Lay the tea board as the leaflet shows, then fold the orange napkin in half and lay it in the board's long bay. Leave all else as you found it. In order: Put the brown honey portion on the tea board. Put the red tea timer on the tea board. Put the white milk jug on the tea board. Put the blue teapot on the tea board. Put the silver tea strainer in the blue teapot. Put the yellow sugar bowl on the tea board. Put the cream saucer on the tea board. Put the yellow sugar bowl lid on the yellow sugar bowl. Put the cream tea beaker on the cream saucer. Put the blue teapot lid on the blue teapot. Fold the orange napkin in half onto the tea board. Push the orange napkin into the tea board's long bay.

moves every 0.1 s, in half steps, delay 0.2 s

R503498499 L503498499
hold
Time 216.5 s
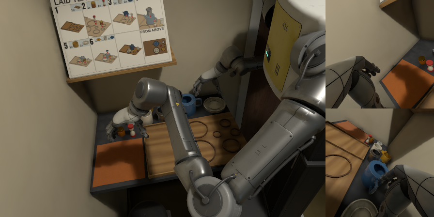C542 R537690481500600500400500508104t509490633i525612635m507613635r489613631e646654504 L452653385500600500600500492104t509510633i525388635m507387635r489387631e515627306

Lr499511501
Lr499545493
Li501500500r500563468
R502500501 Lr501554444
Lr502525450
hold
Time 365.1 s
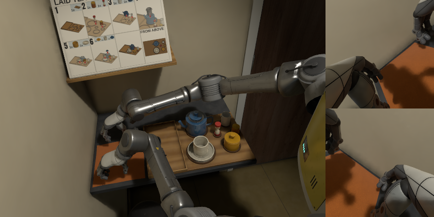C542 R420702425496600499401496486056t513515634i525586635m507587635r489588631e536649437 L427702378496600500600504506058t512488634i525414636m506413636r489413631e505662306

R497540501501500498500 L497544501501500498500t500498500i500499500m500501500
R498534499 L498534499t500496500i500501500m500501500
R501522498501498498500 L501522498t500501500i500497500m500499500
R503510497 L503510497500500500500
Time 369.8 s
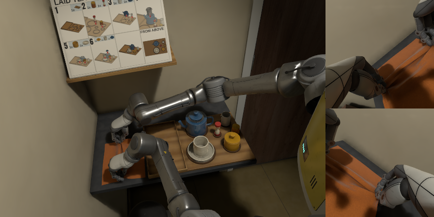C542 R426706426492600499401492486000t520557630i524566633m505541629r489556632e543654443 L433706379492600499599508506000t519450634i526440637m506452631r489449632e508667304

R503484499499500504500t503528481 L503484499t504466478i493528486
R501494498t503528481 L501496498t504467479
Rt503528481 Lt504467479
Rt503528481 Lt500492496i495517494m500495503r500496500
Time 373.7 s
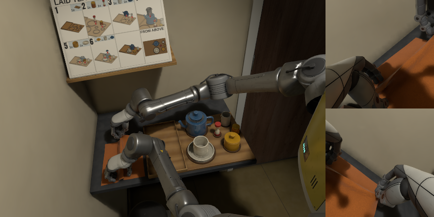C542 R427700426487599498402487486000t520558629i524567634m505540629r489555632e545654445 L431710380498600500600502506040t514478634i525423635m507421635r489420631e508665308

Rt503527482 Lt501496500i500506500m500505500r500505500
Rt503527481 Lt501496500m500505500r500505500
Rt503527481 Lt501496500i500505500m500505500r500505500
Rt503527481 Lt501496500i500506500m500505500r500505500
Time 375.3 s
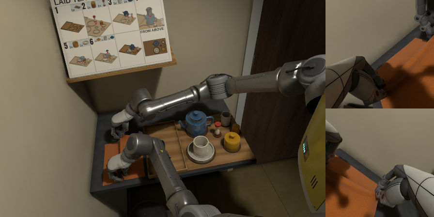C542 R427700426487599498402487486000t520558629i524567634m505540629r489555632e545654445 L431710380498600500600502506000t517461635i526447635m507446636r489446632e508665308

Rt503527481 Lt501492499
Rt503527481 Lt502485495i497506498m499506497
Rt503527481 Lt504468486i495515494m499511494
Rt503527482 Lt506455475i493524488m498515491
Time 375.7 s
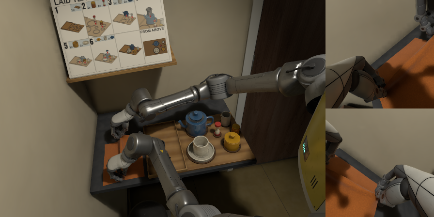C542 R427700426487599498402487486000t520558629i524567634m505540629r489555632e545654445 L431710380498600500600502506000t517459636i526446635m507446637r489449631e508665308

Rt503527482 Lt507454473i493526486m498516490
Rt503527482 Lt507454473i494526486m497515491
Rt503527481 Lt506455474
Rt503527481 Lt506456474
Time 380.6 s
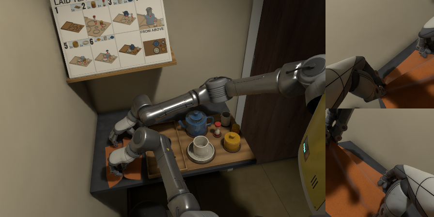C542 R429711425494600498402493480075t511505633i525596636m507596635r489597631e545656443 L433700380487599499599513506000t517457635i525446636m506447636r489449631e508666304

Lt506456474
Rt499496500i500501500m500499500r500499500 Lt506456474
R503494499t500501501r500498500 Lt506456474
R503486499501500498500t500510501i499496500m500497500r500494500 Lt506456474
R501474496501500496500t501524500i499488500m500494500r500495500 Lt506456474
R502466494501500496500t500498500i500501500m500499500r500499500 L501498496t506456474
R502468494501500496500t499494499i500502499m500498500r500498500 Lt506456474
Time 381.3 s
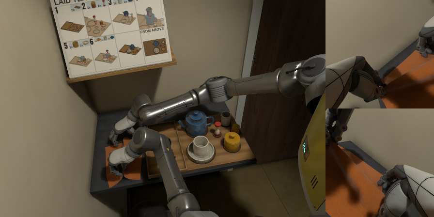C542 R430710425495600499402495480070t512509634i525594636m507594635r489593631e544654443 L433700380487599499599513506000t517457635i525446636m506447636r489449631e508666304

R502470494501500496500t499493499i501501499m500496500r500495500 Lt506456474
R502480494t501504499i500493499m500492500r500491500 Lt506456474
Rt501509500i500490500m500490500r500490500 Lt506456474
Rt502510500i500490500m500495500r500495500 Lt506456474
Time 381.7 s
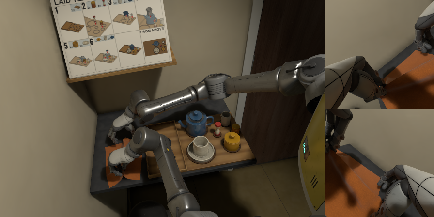C542 R430703424497600499402497480065t512509634i525592635m507590635r489589631e543651444 L433700380487599499599513506000t517457635i525446636m506447636r489449631e508666304

Rt502510500i500495500m500495500r500495500 Lt506456474
R503496497t501503500i500496500m500496500 Lt506456474
Rt500503500i500497500 Lt506456474
Rt500508499i500495500m500497499 Lt506456474
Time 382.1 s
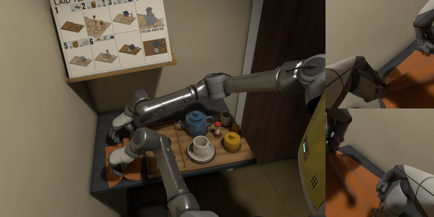C542 R430703424498600499402498480045t514521634i525582635m507581635r489581631e543651444 L433700380487599499599513506000t517457635i525446636m506447636r489449631e508666304

Rt500499500i500501500m500499500 Lt506456474
R499498497t500500501i500500501 Lt506456474
R495496496501500498500 Lt506456474
R490498492t500502500i500498500m500498500r500498500 Lt506456474
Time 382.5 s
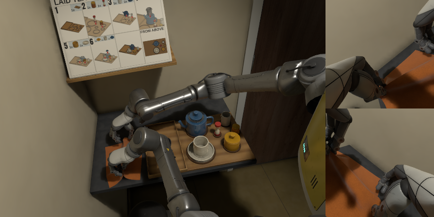C542 R430703424498600499402498480039t514523634i525579635m507578635r489579631e543651444 L433700380487599499599513506000t517457635i525446636m506447636r489449631e508666304

R490506491t500506499i500496499 Lt506456474
R492518493t500501500i500498500m500499500r500500501 Lt506456474
R496524494t500502500i500499500r500498500 Lt506456474
R497526495t501512497i499493498m500496499 Lt506456474
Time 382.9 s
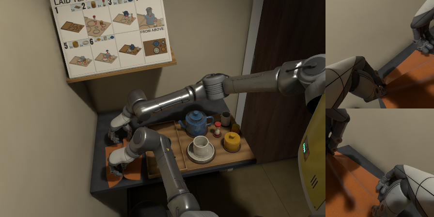C542 R427705423499600500402499480035t514526634i525576635m507577635r489577631e540651441 L433700380487599499599513506000t517457635i525446636m506447636r489449631e508666304

R499524496t500501500i500499500m500499500 Lt506456474
R501516496 Lt506456474
R503510497 Lt506456474
R503504497 Lt506456474
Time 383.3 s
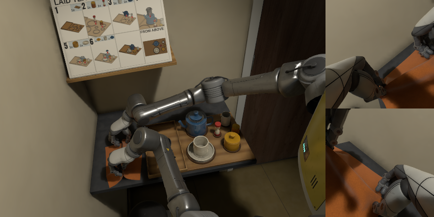C542 R426710423499600499402499480027t515530633i524573635m507575635r489576631e539653438 L433700380487599499599513506000t517457635i525446636m506447636r489449631e508666304

Lt506456474
Lt506456474
Lt506456474
Lt506456474
Rt500501500i500497500m500498500r500498500 Lt506456474
Rt501504500i500495500m500495500r500495500 Lt506456474
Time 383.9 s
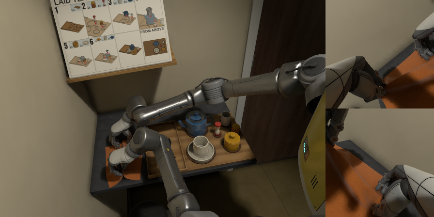C542 R426712423499600500402499480032t515527634i525575636m507576635r489576631e539653438 L433700380487599499599513506000t517457635i525446636m506447636r489449631e508666304

R505498497i500495500 Lt506456474
Ri500494500m500495500r500495500 Lt506456474
R505498497500500500500t501504500i500494500m500495500r500495500 Lt506456474
R505498497t501504500i500494500m500495500 Lt506456474
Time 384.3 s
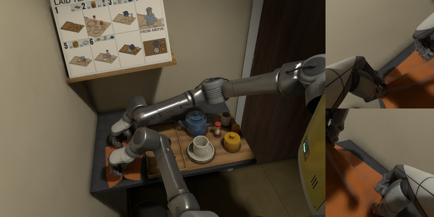C542 R427712423499600500402499480025t515529634i525570636m507570635r489571631e540653438 L433700380487599499599513506000t517457635i525446636m506447636r489449631e508666304

R505498497t501504500i500494500m500495500r500495500 Lt506456474
R505498497t501505500i500494500m500495500r500495500 Lt506456474
R505496497t501505500i500494500m500495500r500495500 Lt506456474
R506496500t501505500i500493500m500495500r500495500 Lt506456474
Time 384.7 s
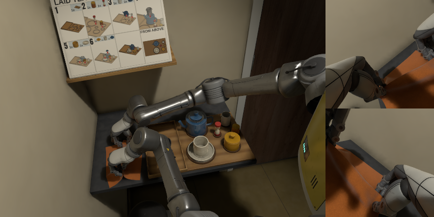C542 R427711423499600500402499480014t516533634i525562636m507564635r489565631e540653439 L433700380487599499599513506000t517457635i525446636m506447636r489449631e508666304

R506496500t501505500i500493499m500495500r500495500 Lt506456474
Rt501505500i500493499m500495500r500495500 Lt506456474
R505496497t501505500i500495499m500495500r500495500 Lt506456474
Rt501505500m500495500r500495500 Lt506456474
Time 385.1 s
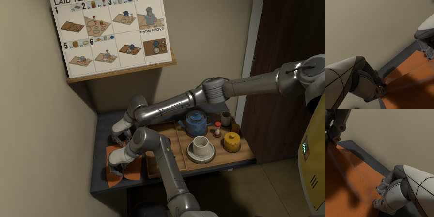C542 R428711423499600500402499480001t517539634i525554635m507558635r489558631e541654440 L433700380487599499599513506000t517457635i525446636m506447636r489449631e508666304

Rt501506500m500495500r500495500 Lt506456474
Rt501508499m500495499r500496500 Lt506456474
Rt502515495i497491497m499495497 Lt506456474
Rt504532486i495483492m499490494 Lt506456474
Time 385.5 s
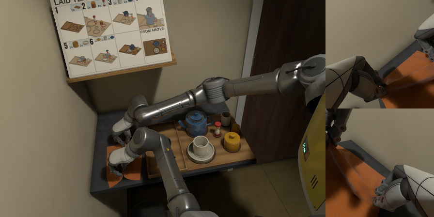C542 R428711423499600500402499480000t517540636i526554636m507555637r489552631e541654440 L433700380487599499599513506000t517457635i525446636m506447636r489449631e508666304

Rt507546475i492475487m498485492 Lt506456474
Rt507547473i492474485m499485491 Lt506456474
Rt507546473 Lt506456474
Rt507546473i492475486 Lt506456474
Rt506545474m499485492 Lt506456474
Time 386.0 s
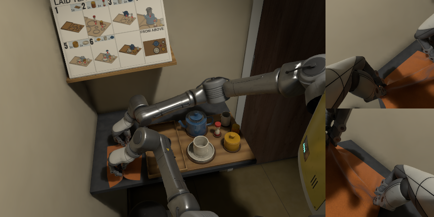C542 R428711423499600500402499480000t517542635i526553635m507554636r489551631e541654440 L433700380487599499599513506000t517457635i525446636m506447636r489449631e508666304

Rt506544475 Lt506456474
R503494499t506544474 Lt506456474
R503484499501500504500t506544474 Lt506456474
R502474501499500508500t506544474 Lt506456474
R504462501497500510500t506544474e509492518 Lt506456474
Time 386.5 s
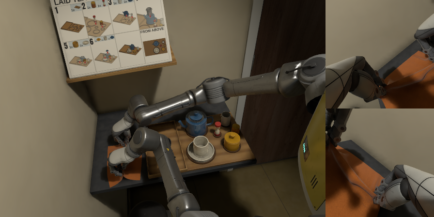C542 R428710423498600500402498480000t517543635i526553635m506554636r489551631e541654441 L433700380487599499599513506000t517457635i525446636m506447636r489449631e508666304

R504456501496500511500t506544474 Lt506456474
R502460501498500512500t506544474 Lt506456474
R500470500499500510500t506544474 Lt506456474
R501484498t506544474 Lt506456474
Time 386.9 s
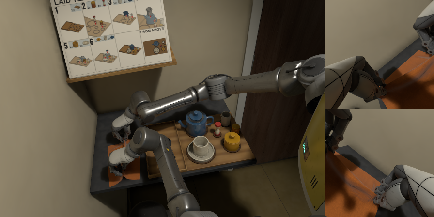C542 R428703424491600498402490480000t517543635i526553635m506554636r489551631e545653445 L433700380487599499599513506000t517457635i525446636m506447636r489449631e508666304

Rt506544474 Lt506456474
R503498497t506544474 Lt506456474
Rt506544474 Lt506456474
Rt506544474 Lt506458476i493524488m499514492r500499500
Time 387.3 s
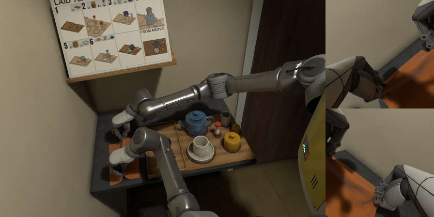C542 R428700424487599498403487480000t517543635i526553635m506554636r489551631e546653446 L433700380487599499599513506000t517457635i525446636m506447636r489449631e508666304

Rt506544474 L504498499499500502500t503475487i497510495m500502496r500491501
Rt506544474 Lt499503498i500489500m501482501r500478502
Rt506544474 L505500497501500504500t497520500i500479501m500478501r500476500
Rt506544474 L505500497500500506500t496525501i500477499m500481500r500485499
Rt506544474 L507498498500500506500t497520501i499483499m500487499r500491498
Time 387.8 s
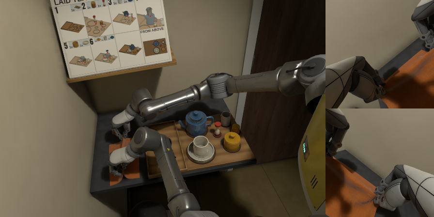C542 R428700425487599498403487480000t517543635i526553635m506554636r489551631e546653446 L433700380486599499599514506000t518455632i525440636m507438636r489434633e508666304

Rt506544474 L507498498499500508500t499507500i499494499m500494499
Rt506544474 L505500497499500510500r500497500
Rt506544474 L507502498499500515500t500499500
Rt506544474 L507502498500500519500
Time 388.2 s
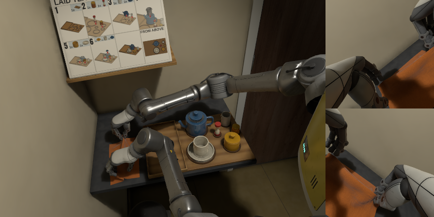C542 R428700425487599498403487480000t517543635i526553635m506554636r489551631e546653446 L434701380480598499598520506041t514478634i525421635m507421635r489421631e509668303

Rt506544474 L508504496499500523500
Rt506544474 L508506496498500527500
Rt506544474 L509508499498500531500
Rt506544474 L509510499498500531500
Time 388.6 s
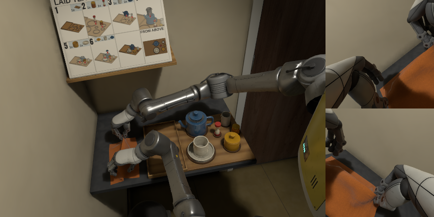C542 R428700424487599498403487480000t517543635i526553635m506554636r489551631e546653446 L434702380466594498594534506040t514478634i525421635m507421635r489421631e511671301

Rt506544474 L507508498500500527500
Rt506544474 L505506497499500523500
Rt506544474 L505504497498500518500
Rt506544474 L503502497
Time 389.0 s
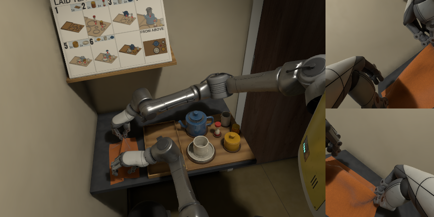C542 R428700425487599498403487480000t517543635i526553635m506554636r489551631e546653446 L435703381446584497584554506040t514477634i525421635m507421635r489421631e514674300

Rt506544474
Rt506544474
Rt506544474
Rt506544474
Rt506544474 Lt500501500i500499500m500499500r500499500
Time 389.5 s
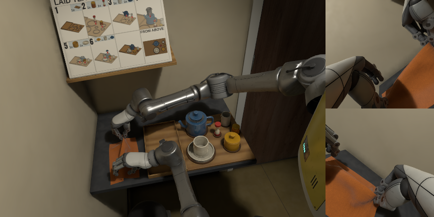C542 R428700424487599498403487480000t517543635i526553635m506554636r489551631e546653446 L435704381441581496581559505040t514478634i525421635m507421635r489421631e514675300

Rt506544474 L499498497501498496500t499504500i500495500m500496500r500495500e492492504
Rt506544474 L495496496501498490500t499506500i500494500m500494500r500494500e491488508
Rt506544474 L493496496502496486500i500495500r500495500
Rt506544474 L495496496502496482500
Rt506544474 L493496496502496482500
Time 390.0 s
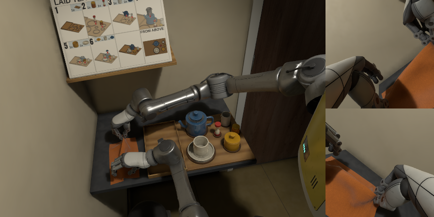C542 R428700425487599498403487480000t517543635i526553635m506554636r489551631e546653446 L434704380447584496584553507051t513482634i525416635m507416635r489415631e513673301

Rt506544474 L493494496502496482500
Rt506544474 L493494496502494482500
Rt506544474 L493494496502494482500
Rt506544474 L492496493502496482500
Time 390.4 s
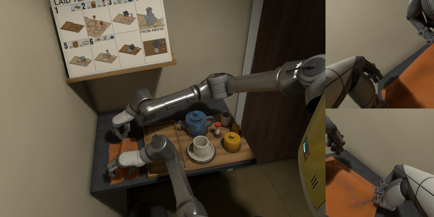C542 R428700424488599498403487480000t517543635i526553635m506554636r489551631e546653446 L433704380460591495591541511052t513483634i525415635m507415635r489414631e512671303

Rt506544474 L492496493504496482500
Rt506544474 L491496495504496482500
Rt506544474 L491496495502496482500
Rt506544474 L491498495502494480500
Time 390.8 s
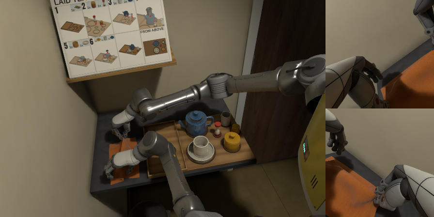C542 R428700424487599498403487480000t517543635i526553635m506554636r489551631e546653446 L431704379473596496595527515052t513483634i525415635m507415635r489414631e511668306

Rt506544474 L492502493504494480500
Rt506544474 L492504493504496482500
Rt506544474 L490506492504496482500
Rt506544474 L492514493503498484500
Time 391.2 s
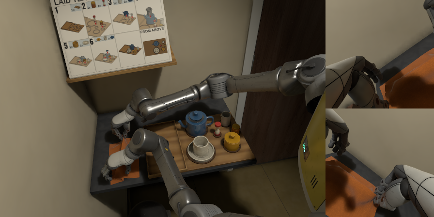C542 R428700425487599498403487480000t517543635i526553635m506554636r489551631e546653446 L429705378488599497597513519052t513483634i525415635m507415635r489414631e509665309

Rt506544474 L496526494504498489500
Rt506544474 L499528497502498492500
Rt506544474 L501522498501500496500
Rt506544474 L501512496
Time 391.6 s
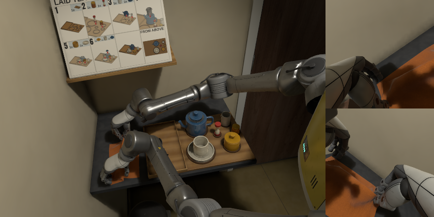C542 R428700424487599498403487480000t517543635i526553635m506554636r489551631e546653446 L428710378498600499598502521052t513483634i525415635m507415635r489414631e509663312

Rt506544474
Rt506544474
Rt506544474
Rt506544474 L503500497
Rt506544474
Rt506544474 L501500496t499504500i500496500m500496500r500496500
Rt506544474 L501500496500502500500t500502500i500500501m499500500r500500499
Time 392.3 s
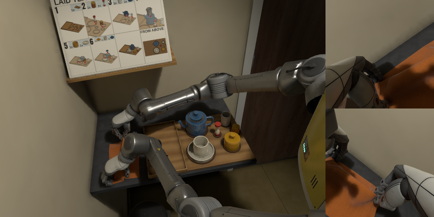C542 R428700425487599498403487480000t517543635i526553635m506554636r489551631e546653446 L428712378498600500598502520052t513483634i525415635m507415635r489414631e509663313

Rt506544474 L501500498t499505500i500497500m500497500r500497500
Rt506544474 L501500498500502500500t499504500i500501500m500501500r500501500
Rt506544474 L501500498500504500500t499507500i500496500m500496500r500496500
Rt506544474 Lt499505500i500499500m500498500r500499500
